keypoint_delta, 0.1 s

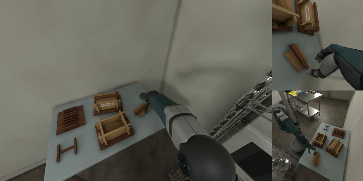R 83 581 535, 37 87 33, -67 0 75, 38, tips 15 20 124, 21 73 126, 4 73 125. Base. Head 65 41. Camera 1609, 0 66 75, 100 0 0

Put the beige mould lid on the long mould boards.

R498500505503501497497500504t500500500i500500500m500500500 B500500500
